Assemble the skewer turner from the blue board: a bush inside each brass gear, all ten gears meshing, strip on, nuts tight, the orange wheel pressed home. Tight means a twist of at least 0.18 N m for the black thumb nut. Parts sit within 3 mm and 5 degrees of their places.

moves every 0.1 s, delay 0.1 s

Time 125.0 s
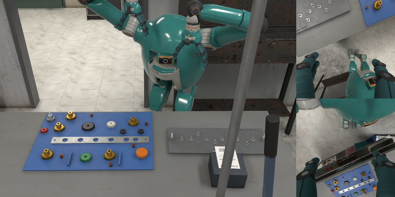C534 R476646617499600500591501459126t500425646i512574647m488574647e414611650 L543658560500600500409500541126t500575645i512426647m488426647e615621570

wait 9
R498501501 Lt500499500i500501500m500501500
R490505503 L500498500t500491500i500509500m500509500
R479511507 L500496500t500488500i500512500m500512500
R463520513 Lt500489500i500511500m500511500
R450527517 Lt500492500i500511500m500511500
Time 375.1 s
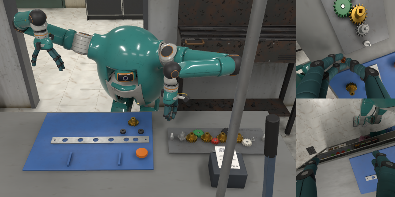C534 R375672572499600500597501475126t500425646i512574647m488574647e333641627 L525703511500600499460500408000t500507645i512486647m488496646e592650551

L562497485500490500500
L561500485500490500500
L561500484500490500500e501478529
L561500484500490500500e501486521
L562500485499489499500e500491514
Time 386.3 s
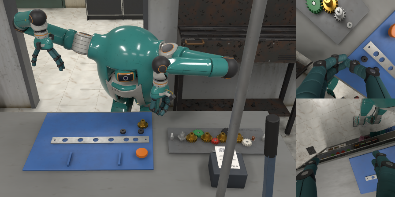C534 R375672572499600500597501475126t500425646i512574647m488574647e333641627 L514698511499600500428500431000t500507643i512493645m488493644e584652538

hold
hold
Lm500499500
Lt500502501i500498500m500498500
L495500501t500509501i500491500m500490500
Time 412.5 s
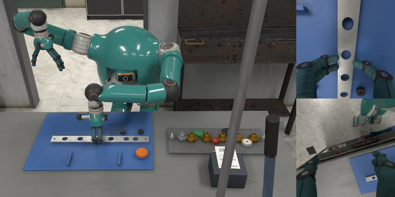C534 R375672572499600500597501475126t500425646i512574647m488574647e333641627 L444716494500600501499499600030t500525637i512477636m488477636e517666509

L500485500
L500490500
hold
hold
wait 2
L500494500
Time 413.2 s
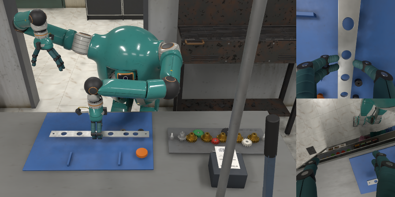C534 R375672572499600500597501475126t500425646i512574647m488574647e333641627 L444712494500600500498500600030t500525637i512478636m488478636e517664509

L502487500500499500500
L510478500500497500500
L521475501500495500500
L533479501500488500500e531481501
L543487500501480499500e541483503
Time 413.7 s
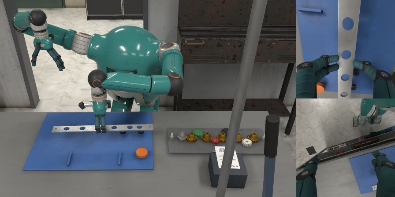C534 R375672572499600500597501475126t500425646i512574647m488574647e333641627 L452702494500600500489500599030t500525637i512478636m488478636e525658509

L547491500501474500500e546488506
L547492501501470500500
L546492501501466500500
L546493501501464500500
L547492500501463500500
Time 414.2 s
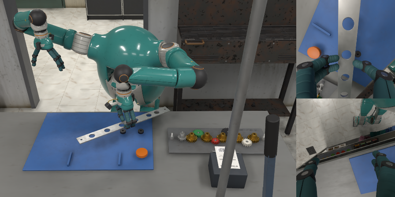C534 R375672572499600500597501475126t500425646i512574647m488574647e333641627 L478697494499600501436499577030t500525637i512478636m488478636e549653514

L546492501501464500500
L546492501501464500500
L546492500501463500500
L547492500500463500500
L546492501500464500500
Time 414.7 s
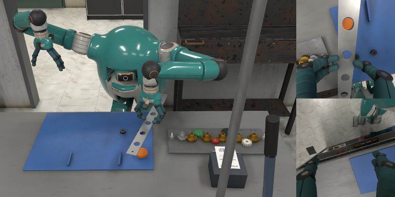C534 R375672572499600500597501475126t500425646i512574647m488574647e333641627 L503693495498600500402498519030t500525637i512478636m488478636e570650526

L546493500500464500500
L547493500500463500500
L547494500500463500500
L546496501500464501500
L546498501500464501500
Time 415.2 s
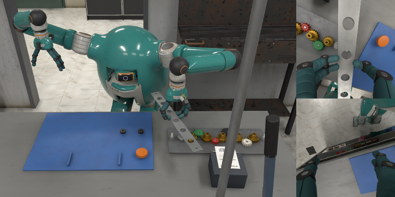C534 R375672572499600500597501475126t500425646i512574647m488574647e333641627 L528690495497600498413497451030t500525637i512478636m488478636e586647543

L546499500500464500500
L547499500500464500500
L547499500500464500500
L547499500500466500500
L547501500500468500500
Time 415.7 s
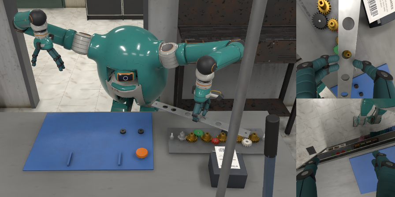C534 R375672572499600500597501475126t500425646i512574647m488574647e333641627 L554690495498600497462496408030t500525637i512478636m488478636e594643560

L545507501500472500500
L539515501500477499500
L526526500500485499500e504501512
L511533500499492500500
L502528500
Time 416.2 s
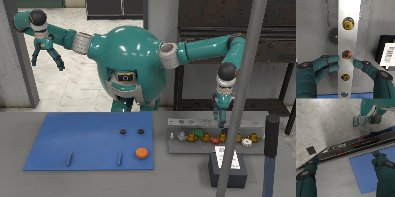C534 R375672572499600500597501475126t500425646i512574647m488574647e333641627 L571700495500600496498496400030t500525637i512478636m488478636e597642568

L501518501500499500500
L500508500
hold
hold
hold
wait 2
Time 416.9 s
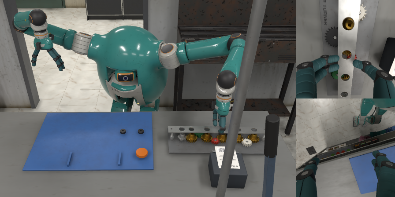C534 R375672572499600500597501475126t500425646i512574647m488574647e333641627 L571705495500600496499496400030t500525637i512478636m488478636e597642568

hold
L500500500
L501502498
L502504497499500500500
L502504497
L501504499
L500505500
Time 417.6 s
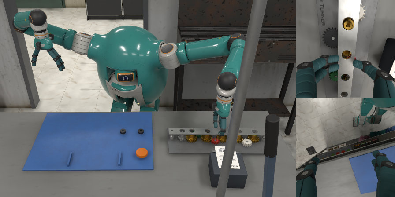C534 R375672572499600500597501475126t500425646i512574647m488574647e333641627 L572707494500600495499495400030t500525637i512478636m488478636e597642568

L500505500
L500505500
L500505500
L500505500
L500505500
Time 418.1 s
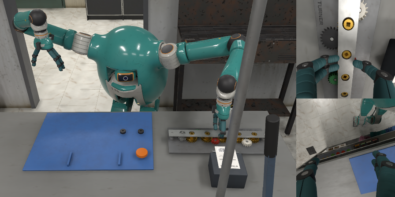C534 R375672572499600500597501475126t500425646i512574647m488574647e333641627 L572711494500600495499495400030t500525637i512478636m488478636e597643567

L500505501
L500505501
L500505500
L499505500
L499505500
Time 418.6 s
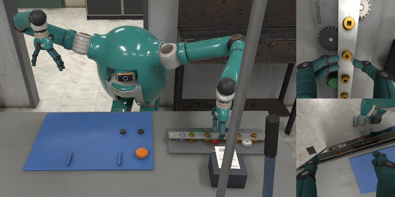C534 R375672572499600500597501475126t500425646i512574647m488574647e333641627 L572714494500600495499495400030t500525637i512478636m488478636e597643567

L500505500
L500499500
hold
hold
hold
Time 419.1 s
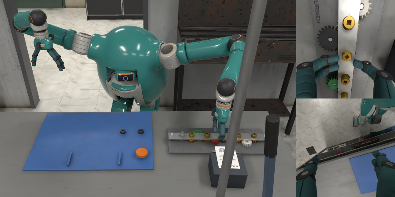C534 R375672572499600500597501475126t500425646i512574647m488574647e333641627 L572714494500600495499495400030t500525637i512478636m488478636e597643567

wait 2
L500500500t500491497i500506498m500507498
Lt500497499i500502499m500502499
Lt500501500i500499500m500499500
Lt500503500i500497500m500497500
Lt500504500i500496500m500496500
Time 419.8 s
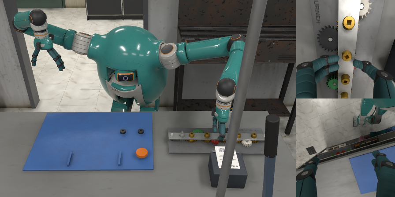C534 R375672572499600500597501475126t500425646i512574647m488574647e333641627 L572714494500600495498495400031t500526637i512477636m488477636e597643567

Lt500506498i500493498m500492498
Lt500510496i500489496m500489496
Lt500506495i500492496m500492496
Lt500503495i500496497m500496496
Lt500499497
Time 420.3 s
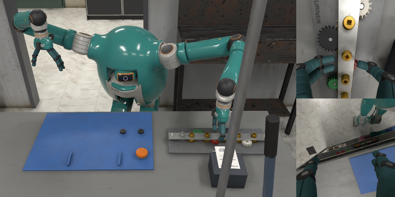C534 R375672572499600500597501475126t500425646i512574647m488574647e333641627 L572714494500600495498495400050t500535632i512467632m488467632e597643567

L500498500t500499498m500501499
L500492500t500499498i500501499
L500485500
L500482500
L500483500
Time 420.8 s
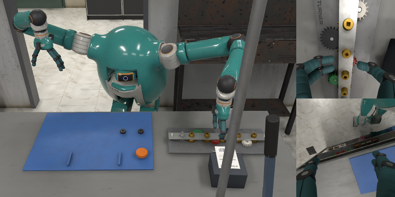C534 R375672572499600500597501475126t500425646i512574647m488574647e333641627 L572708494500600495498495400048t500533629i512468631m488468631e597642568

L500490500
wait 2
Lt500500501i500499501
Lt500505507i500494507m500494506
Lt500517514i500480514m500481514
Lt500531515i500472515m500471515
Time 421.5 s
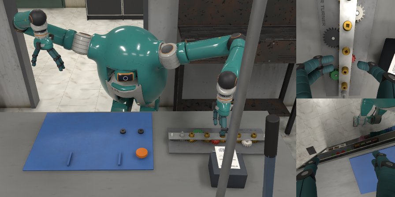C534 R375672572499600500597501475126t500425646i512574647m488574647e333641627 L572706494500600495499495400061t500539636i512461638m488461638e597642568

Lt500531510i500469510m500469510
Lt500522504i500480504
Lt500514499i500488500m500488500
Lt500507499i500494499m500494499
hold
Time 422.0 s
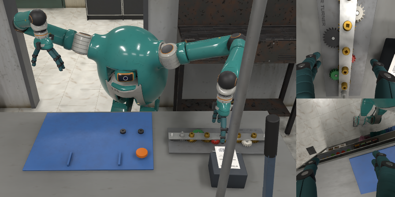C534 R375672572499600500597501475126t500425646i512574647m488574647e333641627 L572706494500600495499495400126t500574646i512428647m488428647e597642568

L500498500t500495500i500504500m500505500
L499491500t500488500i500512500m500512500
L494486500t500488500m500512500
L475486503500499500500t500490499i500510499m500511499
L455491505501498500500t500493499i500510499m500511499
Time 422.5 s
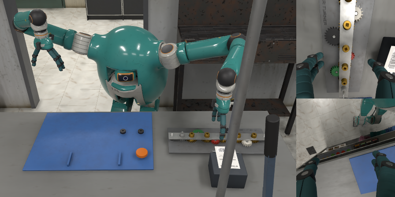C534 R375672572499600500597501475126t500425646i512574647m488574647e333641627 L567701495500600495499495400105t500562646i512439647m488440647e596642567

L443495506501497500500t500495500i500511500m500511500
L440499507501496500500t500495500i500512500m500512500
L438500508501495500500t500494500i500512500m500513500
L439500508501495500500t500492500i500512500m500512500
L439500507501496501500t500491500i500512500m500512500e478510459
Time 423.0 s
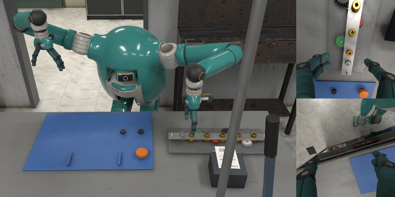C534 R375672572499600500597501475126t500425646i512574647m488574647e333641627 L535700498501600496507496400079t500553646i512456647m488458646e591647550

L439500507501496501500t500491500i500512500m500512500e472506458
L439500507501495500500t500491500i500512500m500512500
L439500507501495500500t500491500i500512500m500512500
L439500507501496501500t500490500i500506500m500505500
L439500507501496501500t500488500i500505500m500505500
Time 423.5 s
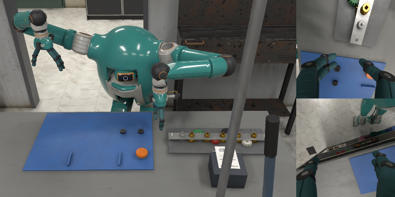C534 R375672572499600500597501475126t500425646i512574647m488574647e333641627 L501700502500600498515498401049t500539646i512473647m488474646e572651527

L439500507501496500500t500488500i500504500e449501467
L440501506501496500500i500501500m500501500
L443504506501496501500t500492498i500509498m500508498
L451509506500497501500t500496500i500501500m500501500
L472514504t500492498i500506499m500505499
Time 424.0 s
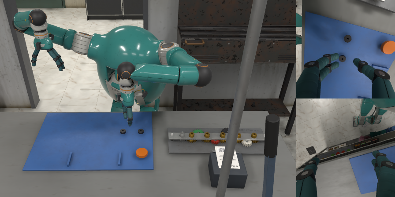C534 R375672572499600500597501475126t500425646i512574647m488574647e333641627 L470702506501600500522500402029t500526645i512479646m488479646e544653513

L490515501t500485495i500510497m500510497
L499509500t500500501i500498501m500498501
L501503500i500495501
Lt500508503
hold
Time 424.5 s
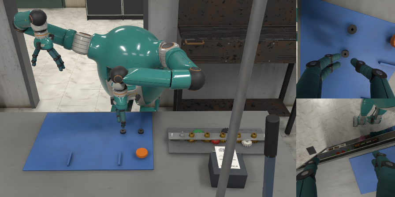C534 R375672572499600500597501475126t500425646i512574647m488574647e333641627 L467706506500600499522499402028t500523645i512478646m488478647e542655512

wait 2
L500501500
L500506500501500500500
L500513500
L500517500
L500519500
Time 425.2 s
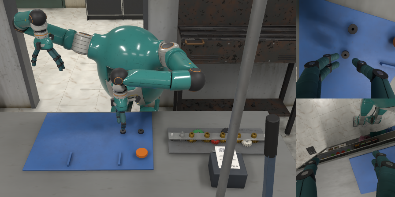C534 R375672572499600500597501475126t500425646i512574647m488574647e333641627 L468710506500600500522500402030t500524645i512477646m488477647e542658512

L500517501
L500515501
L500511500
L500507500
hold
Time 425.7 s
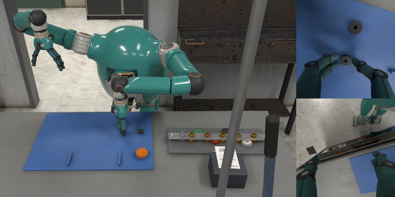C534 R375672572499600500597501475126t500425646i512574647m488574647e333641627 L468718506500600500522500402030t500524645i512477646m488477647e542661511

hold
Lt500496500i500504500m500504500
Lt500495500m500505500
Li500504500
Lt500495500i500504500m500505500
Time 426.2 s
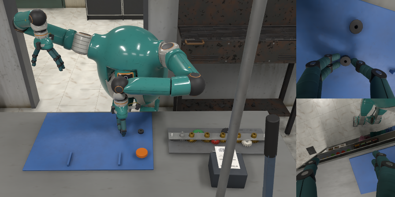C534 R375672572499600500597501475126t500425646i512574647m488574647e333641627 L468718506500600500522500402023t500520645i512480646m488481647e542661511

Li500504500
Lt500497499i500502499m500502499
Lt500494497i500504498m500504498
Lt500492497i500506498m500506498
L500501500m500505498
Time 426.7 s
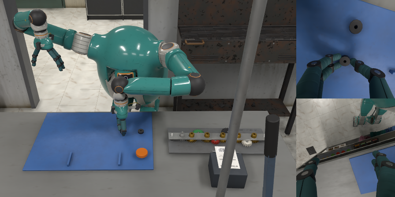C534 R375672572499600500597501475126t500425646i512574647m488574647e333641627 L468718506500600500522500402018t500518645i512481646m488483646e542661511

Lt500495499i500504499m500503499
hold
hold
L500492500t500494498i500505499m500504499
L501482500500499500500t500493498i500506499m500505499
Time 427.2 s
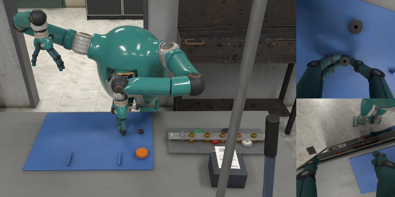C534 R375672572499600500597501475126t500425646i512574647m488574647e333641627 L468717506500600500522500402018t500518645i512481646m488483646e542661511

L507467499500496500500t500495498i500504499m500503499
L516458498500492500500e514475507
L535467496500484500500i500505498
L553484495500477500500m500504499
L563496495501472500500
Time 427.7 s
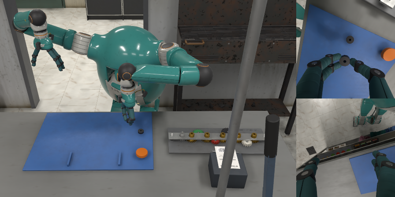C534 R375672572499600500597501475126t500425646i512574647m488574647e333641627 L482701505500600500543500410018t500518645i512481646m488483646e556652517

L565499495501467500500
L563500495500465499500
L562500495500465499500
L563500494501465500500
L563500494501465500500
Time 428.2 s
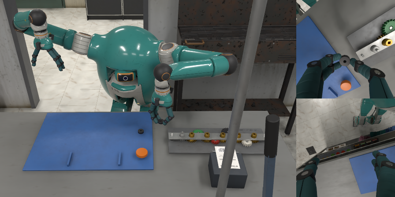C534 R375672572499600500597501475126t500425646i512574647m488574647e333641627 L517701502500600500589500454018t500518645i512482646m488483646e583649538

L564500494500464499500
L563500495500465499500
L563500494500465500500
L563500494500465500500
L563500494500465499500
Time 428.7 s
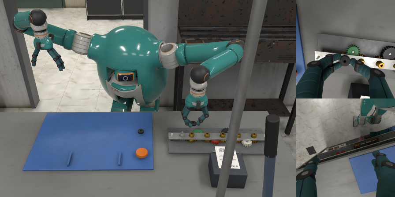C534 R375672572499600500597501475126t500425646i512574647m488574647e333641627 L552701499499600500598501519018t500518645i512482646m488483646e595644561

L563500494500465499500
L564500494500465499500e506499519
L564500493500464499500e504500514
L563500493500465499500e502499508
L564501494500467499500t500494498
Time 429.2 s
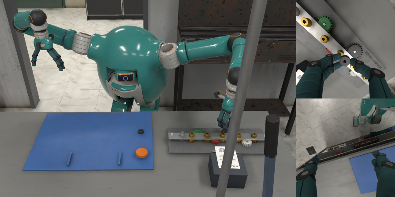C534 R375672572499600500597501475126t500425646i512574647m488574647e333641627 L587701496500600501565500576018t500518645i512482646m488483646e597642570

L564499494499470499500i500506498m500505498
L563500494500474499500t500493497
L560501494500482499500t500492497i500507498m500506498
L555503494500489499500
L536507496500495499500m500505499
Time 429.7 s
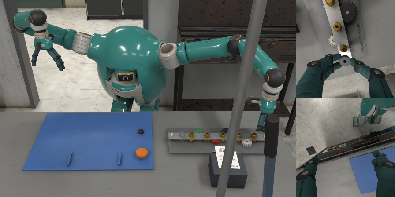C534 R375672572499600500597501475126t500425646i512574647m488574647e333641627 L620701493499600501528500596018t500518645i512482646m488484646e596644564

L517511497
L506508498t500494498i500506498m500504499
L501503499t500495499i500505499m500503499
hold
hold
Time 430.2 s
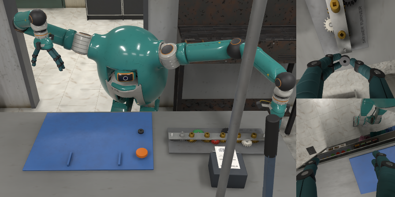C534 R375672572499600500597501475126t500425646i512574647m488574647e333641627 L624704493500600501527499596018t500518645i512482646m488484646e596645562

hold
hold
hold
L498500501
L496500501
L495500502
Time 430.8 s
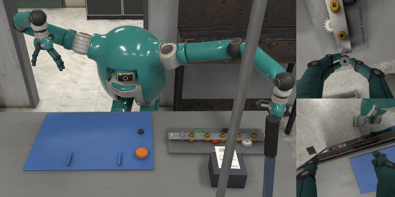C534 R375672572499600500597501475126t500425646i512574647m488574647e333641627 L624704493500600501527499596018t500518645i512482646m488484646e596645562

L495500502
L495500502
L494500502
L494500502
L496502502
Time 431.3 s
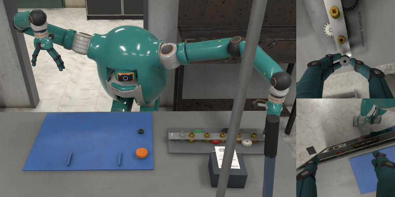C534 R375672572499600500597501475126t500425646i512574647m488574647e333641627 L621704494500600501527499596018t500518645i512482646m488484646e596644565

L498504501
L500505500
L500506500
L500506500
L500506500
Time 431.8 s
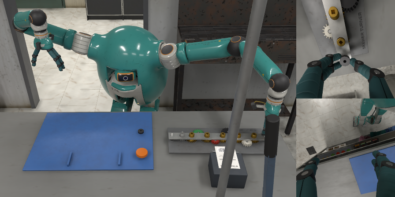C534 R375672572499600500597501475126t500425646i512574647m488574647e333641627 L620707494500600500527499596018t500518645i512482646m488483646e597644565

L500506500
L500506500
L500506500
L500506500
L500505500
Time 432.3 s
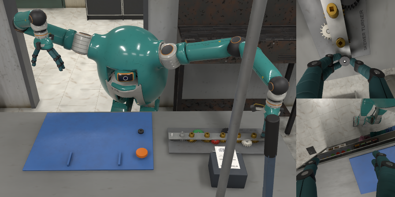C534 R375672572499600500597501475126t500425646i512574647m488574647e333641627 L620710494500600500527500596018t500518645i512482646m488483646e597644565

L500500500t500494498i500506498m500504499
Lt500493498m500505499
hold
hold
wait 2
L500501500500517500500t500495498i500505498m500504499
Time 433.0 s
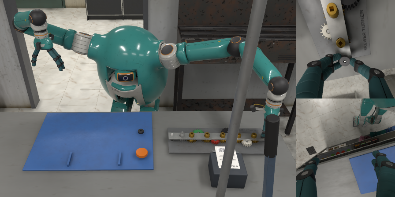C534 R375672572499600500597501475126t500425646i512574647m488574647e333641627 L620710494500600500527499596018t500518645i512482646m488484646e596644565

L500501500500536500500m500503499
L500501499500549500500
L500501498500554500500t500494498i500506499m500504499
L499501498500557500500t500493497i500507498m500505498
L499501498500559500500t500492497
